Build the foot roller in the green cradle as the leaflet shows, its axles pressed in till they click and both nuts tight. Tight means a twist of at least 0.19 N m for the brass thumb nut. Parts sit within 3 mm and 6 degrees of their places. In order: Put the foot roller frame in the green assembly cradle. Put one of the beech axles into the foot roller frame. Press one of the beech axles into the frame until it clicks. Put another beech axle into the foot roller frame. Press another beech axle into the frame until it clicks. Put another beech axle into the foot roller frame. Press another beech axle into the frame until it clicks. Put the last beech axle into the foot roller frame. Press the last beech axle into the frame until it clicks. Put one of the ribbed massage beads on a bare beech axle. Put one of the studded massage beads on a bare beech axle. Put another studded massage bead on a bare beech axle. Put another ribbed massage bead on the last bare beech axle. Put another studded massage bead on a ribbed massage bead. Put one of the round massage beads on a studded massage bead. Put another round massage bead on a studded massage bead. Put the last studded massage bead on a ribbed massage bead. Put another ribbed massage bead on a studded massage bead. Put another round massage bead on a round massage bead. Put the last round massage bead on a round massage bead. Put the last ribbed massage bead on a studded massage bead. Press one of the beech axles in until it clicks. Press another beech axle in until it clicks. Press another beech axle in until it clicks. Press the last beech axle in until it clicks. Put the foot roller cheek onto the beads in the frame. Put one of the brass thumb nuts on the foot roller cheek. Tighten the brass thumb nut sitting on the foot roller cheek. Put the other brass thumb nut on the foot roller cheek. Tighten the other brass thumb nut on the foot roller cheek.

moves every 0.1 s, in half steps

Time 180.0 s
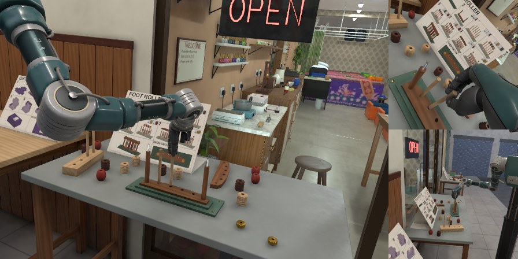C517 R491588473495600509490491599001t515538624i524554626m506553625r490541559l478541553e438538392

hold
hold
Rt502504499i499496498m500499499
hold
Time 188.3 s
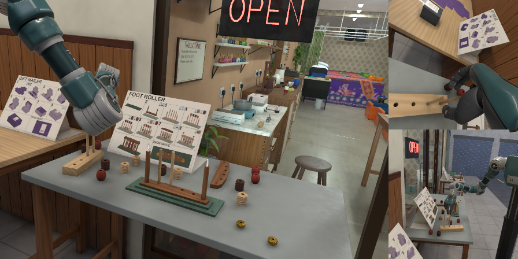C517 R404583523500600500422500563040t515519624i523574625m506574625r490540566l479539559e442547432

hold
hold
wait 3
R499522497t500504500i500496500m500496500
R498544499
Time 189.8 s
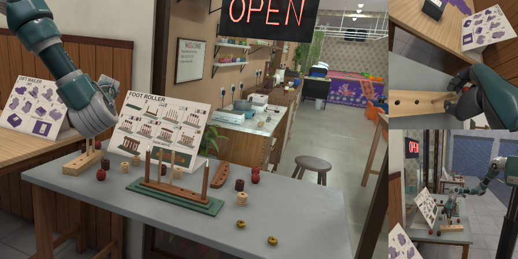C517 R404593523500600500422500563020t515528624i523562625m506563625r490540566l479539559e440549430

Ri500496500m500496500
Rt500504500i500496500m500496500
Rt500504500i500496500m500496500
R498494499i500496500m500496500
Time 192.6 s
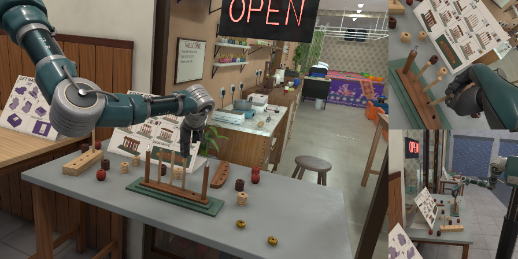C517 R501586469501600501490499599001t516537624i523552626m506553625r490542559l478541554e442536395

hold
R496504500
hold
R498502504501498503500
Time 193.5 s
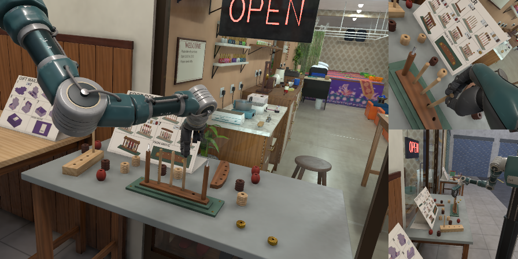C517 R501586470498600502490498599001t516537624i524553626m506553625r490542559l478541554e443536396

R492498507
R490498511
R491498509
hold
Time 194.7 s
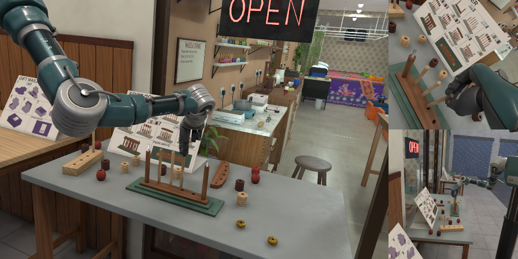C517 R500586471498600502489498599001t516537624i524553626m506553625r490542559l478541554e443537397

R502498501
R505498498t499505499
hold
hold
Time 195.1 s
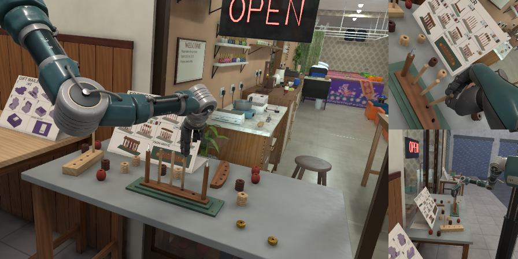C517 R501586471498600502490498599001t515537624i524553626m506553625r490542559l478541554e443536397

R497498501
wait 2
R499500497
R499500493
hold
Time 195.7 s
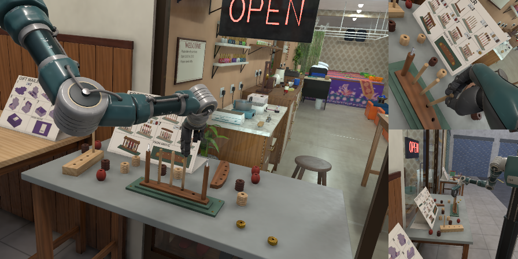C517 R501586470498600502489498599001t515537624i524553626m506553625r490542559l478541554e443536397

hold
R497498501
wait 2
R497502501
R496504503
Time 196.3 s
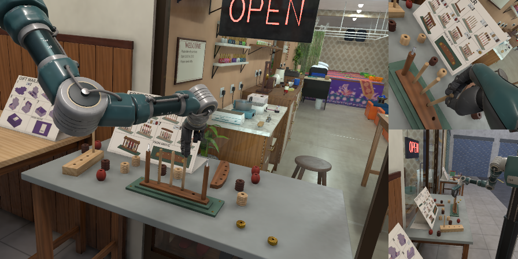C517 R501586469498600502489498599001t515537624i524553626m506553625r490542559l478541554e443536396

R496508503
R497510501
R497510501
R497510501
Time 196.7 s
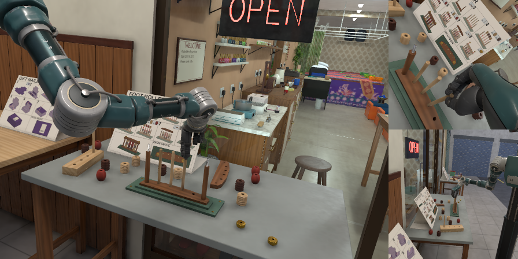C517 R501588470498600502490498599001t515537624i524553626m506553625r490542559l478541554e443537397

R497506501
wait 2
Rt500503499i500499499m500499499
Rt500499500i500500501m500499500
Ri500501500m500501500
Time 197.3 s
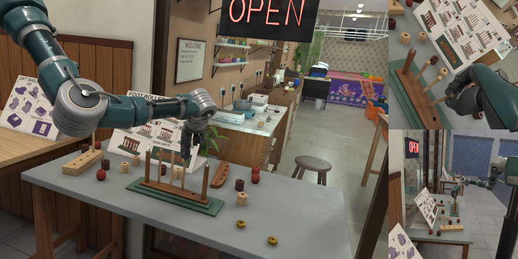C517 R501589470498600502489498599002t515536625i524553626m506553625r490542559l478541554e443537397

Rt500498500i500502500m500502500
Rt500498500i499502499m500503500
Rt500498499i500507500m500504500
Rt500493499i501515499m500509500r500500502l500500502
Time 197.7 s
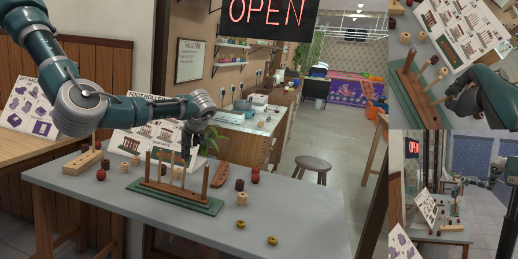C517 R501589470498600502489498599007t515533625i523554627m506556625r490542559l478541554e443537397

Rt500494500i501512499m500509500l501498503
Rt500497500l500498503
Ri500502500r500500502l501498503
R496490500t500501500r500500502l500500502
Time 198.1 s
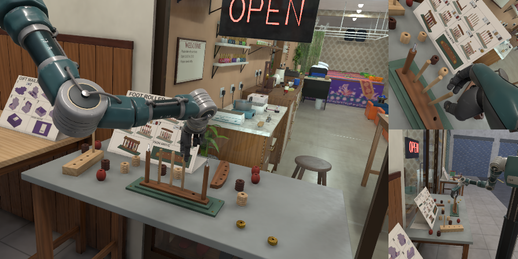C517 R501589470498600502489498599022t515528624i524565626m506565625r490541562l478539557e443537397

R496472498503500499500r500500502
R498466495505500498500r500500502l500500501
R502476487511500501500l501500501
R503490484515500501500
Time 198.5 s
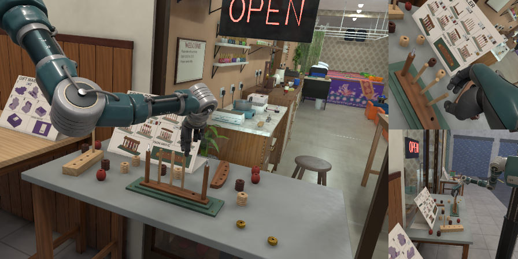C517 R501584468498600506489494599021t515529624i524565625m506565625r490541564l478539559e442536395

R506500483517500501500r500499501
R505502485515500501500
R502502486513500500500r500499501
R501500489512500499500
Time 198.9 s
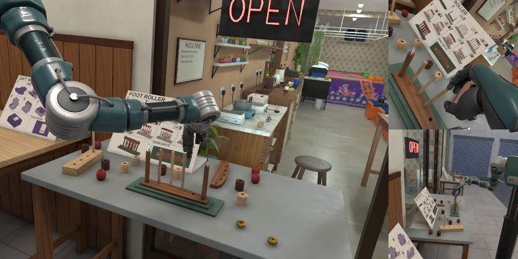C517 R503584466498599516490484598021t515529624i524565625m506565625r490540565l479539559e439538395

hold
hold
hold
R497498501
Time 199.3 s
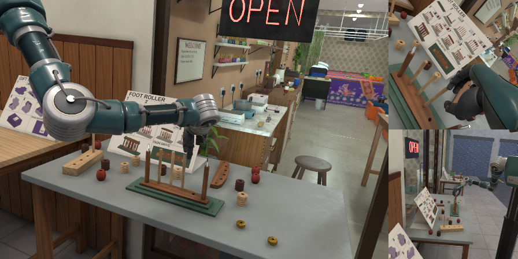C517 R503584465498598520490480597021t515529624i524565625m506565625r490540566l479539559e438539394

hold
hold
hold
R496508503
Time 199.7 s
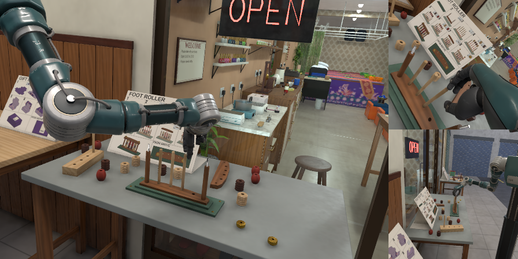C517 R503584465498598520490480597021t515529624i524565625m506565625r490540566l479539559e438539394

R496516503
R496518503
R497516501
R498520499i500499500
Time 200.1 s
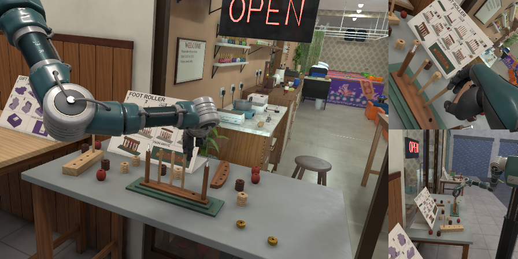C517 R503586465498598521489479597022t515529624i524566625m506565625r490540566l479539559e438540396

R498526499
hold
hold
Ri500499501
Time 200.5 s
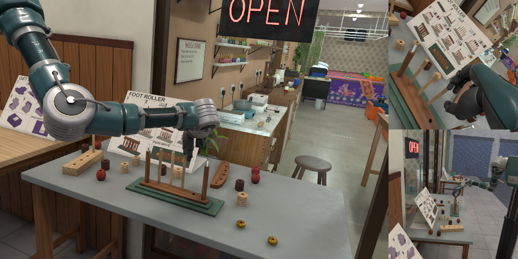C517 R503586465498597522489478597021t515529624i524565625m506565625r490540566l479539559e439540396

hold
hold
R495498497t500494500i499506501m500506500
R491470500t500491500i499511501m500509500
R473446516494500499500i499512500
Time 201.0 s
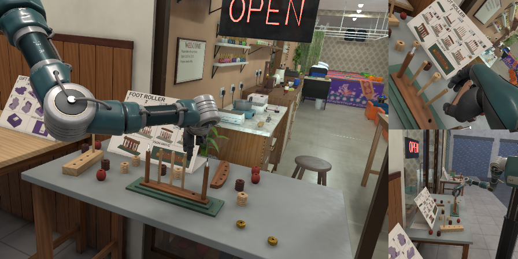C517 R503583466498598520490480597035t515522624i523572626m506572625r490540566l479539559e439539395

R447438532i500505499
R415462552494500499500i501500499
R396486570494500499500e468524502
R389500580494500499500
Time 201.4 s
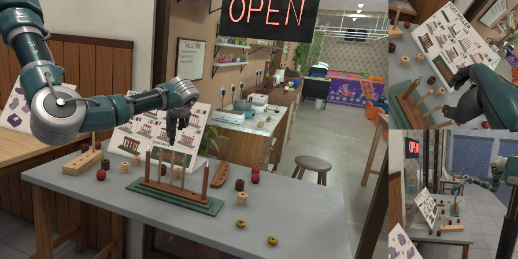C517 R488576475498599516490484598040t515520624i524575625m506574625r490540566l479539559e434540392

R389502580496500500500
R388502577496500500500
R386502576496500500500
R388502577494500499500e484530539
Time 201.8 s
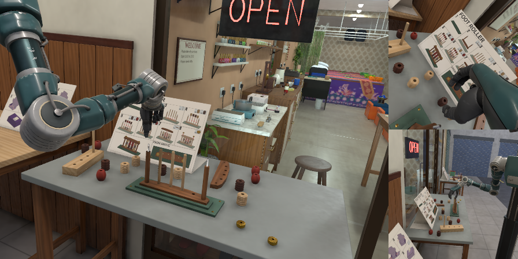C517 R466577491499599512490488599040t515520624i524574625m506574625r490540566l479539559e428546395

R387502579494500499500e483534549
R389502580494500499500e483534558
R390502578494500499500e482534565
R389502575494500499500e479534572
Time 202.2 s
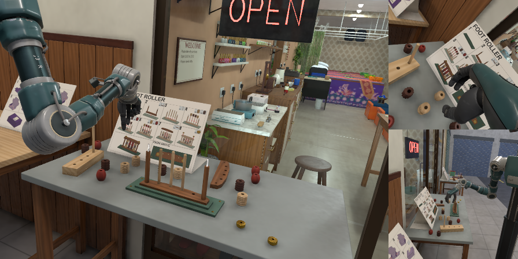C517 R441577509500600507490493599040t515520624i524574625m506574625r490540566l479539559e424553406

R388502577496500500500e476534577
R390502578496500500500e471530584
R390502576493500501500e467526588
R391502574493500501500e461522590
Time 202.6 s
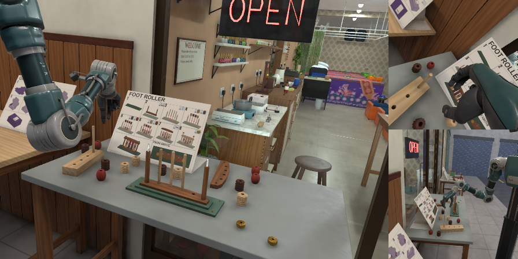C517 R418578526500600502490498599040t515520624i524574625m506574625r490540566l479539559e418559423

R401506568496500500500e458518582
R433520543e471510546
R469532518500500500500e497500512
R493526501500498500500e509496495
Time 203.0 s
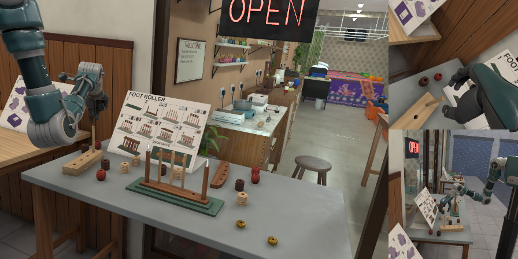C517 R406582534500600500490500599040t515520624i524574625m506574625r490540566l479539559e413562433

R499512497e508498497
hold
hold
R499498497
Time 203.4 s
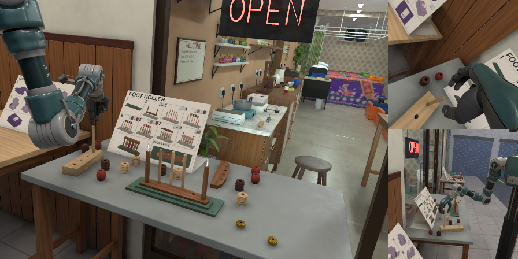C517 R406583534500600500489500599040t515520624i524574625m506574625r490540566l479539559e414562433

hold
R501498494
R501498494
hold
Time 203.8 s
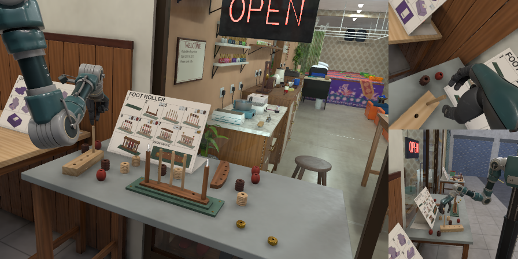C517 R406583533500600500489500599040t515520624i524574625m506574625r490540566l479539559e414562433

hold
R498520499t500502500i500499500m500498500
R497542501t500505500i500496500m500495500
R496550498e509496486
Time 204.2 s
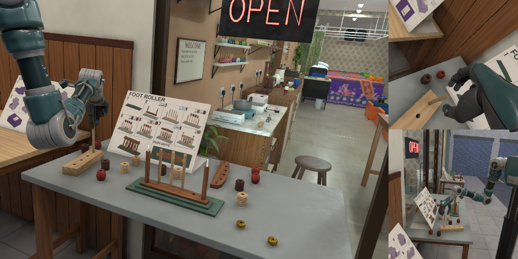C517 R406589534500600500489500599034t515523624i524572625m506571625r490540566l479539559e413562431

R498540499t500504500i500496500m500495500e526492488
R499524497t500504500i500496500m500495500e526492492
Ri500496500m500495500
Rt500504500i500496500m500495500
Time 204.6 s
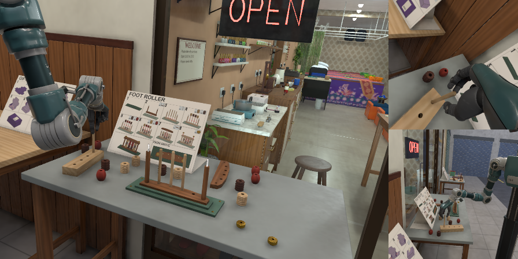C517 R406593534500600500489500599024t515527624i524567625m506565625r490540566l479539559e417561430

Rt500504500i500496500m500495500
Rt500504500i500496500m500495500
Rt500504500i500496500m500495500
Rt500504500i500496500m500495500
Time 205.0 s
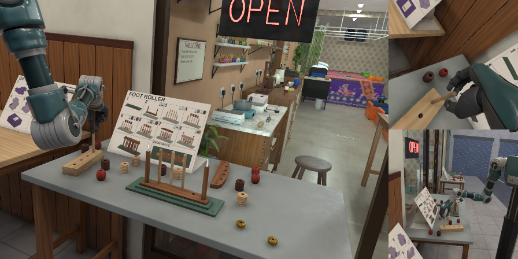C517 R406593534500600500489500599014t515532624i524562625m506559625r490540566l479539559e417561430

Rt500504500i500496500m500495500
Rt500504500i500496500m500495500
R499494497t500504500i500496500m500495500
R499472497t500504500i500495500m500495500
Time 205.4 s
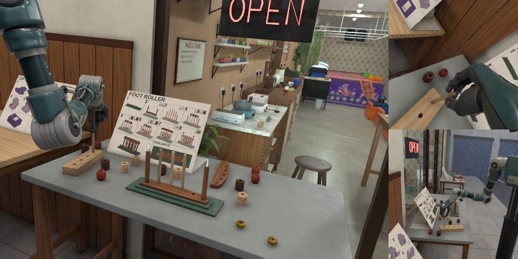C517 R406593534500600500489500599005t515536624i524558625m506553626r490540566l479539559e417561430

R500446496t500504500i500495500
R506418487t500501500i499499500m500499500
R518406471t500505498i499498499m500498499r500500499l500500499
R541426442t500506498r500500497l500500498
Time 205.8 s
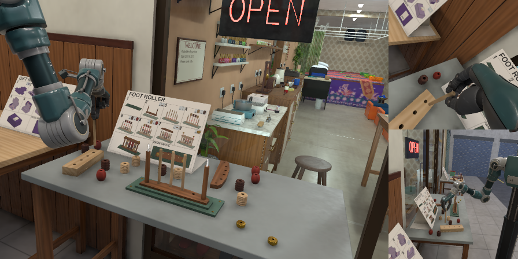C517 R409576530500600501489499599001t515537624i524557626m507551625r490540565l479539559e421559431

R559458413t500507498i499496499m500497499l500500497
R573486398i499495499r500500497
R576502392r500500497l501501498e515470385
R577510395i499495498l501501498e505464383
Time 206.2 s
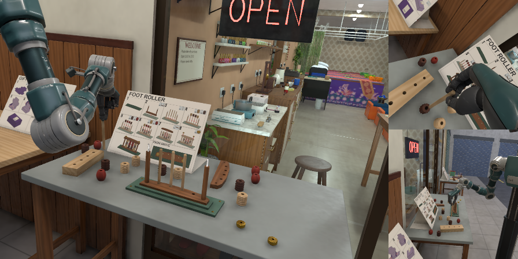C517 R424574509500600500489500599000t515538624i524557626m507549625r490540561l479540556e426554412

R576512397t501506498r500501498e518442378
R576512397e527422378
R579510396r500501499l500501499e516422388
R579510396501500498500e491434403
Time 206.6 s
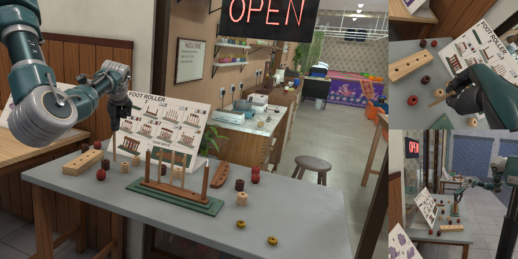C517 R441576488500600501490499599000t515539624i524557626m507549625r490541560l479541554e429540387

R578510398e471452422
R579512400e472456438
R583512405e486456451
R595512417e504460469
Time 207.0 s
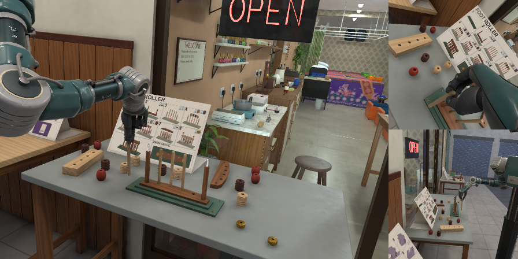C517 R458578467500600501490499599000t515539624i524557626m507549625r490541560l479541554e424530373

R608510432e512486497
R616508456e530510525
R621510478e551512542
R625508502e572508559
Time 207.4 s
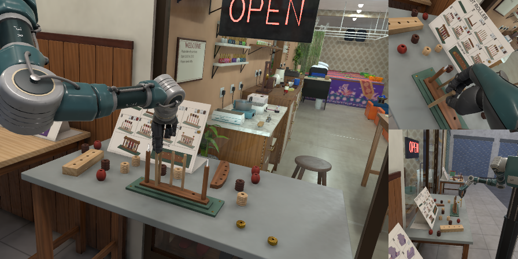C517 R483580458499600502489498599000t515539624i524557626m507549625r490541560l479541554e429530376

R626506518e581504572
R622506527
R611508528
R575520520
